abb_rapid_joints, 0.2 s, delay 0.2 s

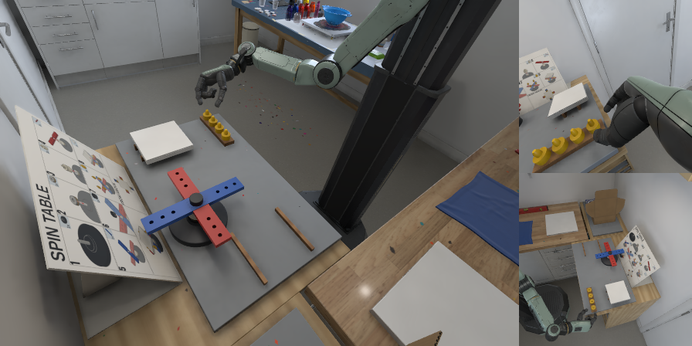R joints 67 21 69 61 -76 -15, 505 -414 76, 53 62 -58, 76 -65 0, 27, tips 19 24 149, 19 88 150, 8 53 89, -13 49 79. Torso joints 779. Base. Camera 933 363 606, -49 -50 -71, -79 61 11
MoveAbsJ [67.2,21.3,69.4,61.0,-75.9,-15.0], vmax, fine, tool0;
g_MoveTo 26.9;
Set_thumb [19.3,24.2,149.1];
Set_index [19.2,87.8,150.2];
Set_middle [8.3,52.5,89.1];
Set_ring [-13.4,48.7,79.3];
Set_torso [779.0];
Set_base [0.0,0.0,0.0];

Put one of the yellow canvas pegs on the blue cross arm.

MoveAbsJ [63.7,18.8,69.7,61.6,-71.2,-15.2], vmax, fine, tool0;
g_MoveTo 26.7;
Set_thumb [19.2,23.6,149.0];
Set_index [19.1,87.2,150.1];
Set_middle [8.2,52.7,89.0];
Set_ring [-13.1,48.6,78.7];
